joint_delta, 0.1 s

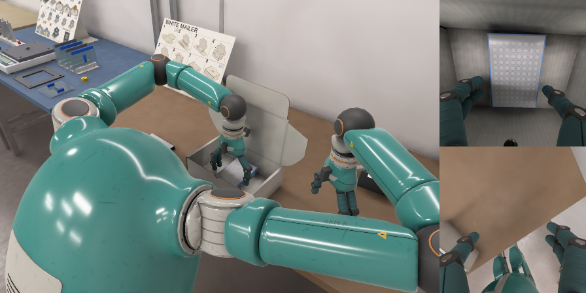R joints 89 108 -52 131 -69 90 -7, 349 -336 987, 0 0 -100, -57 -82 0, 113, tips 0 -66 146, 12 64 147, -12 64 147. L joints 111 38 -77 111 -88 86 5, 386 -18 893, 0 0 -100, -4 -100 0, 100, tips 0 59 145, 12 -58 147, -12 -58 147. Torso joints 417. Base. Camera -238 -465 1577, 62 49 -60, 63 -78 1

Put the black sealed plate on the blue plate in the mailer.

R500501500500500500500499t500501500i500501500m500500500 L548514530496561527497501t500500500i500500500m500499500 B500500500
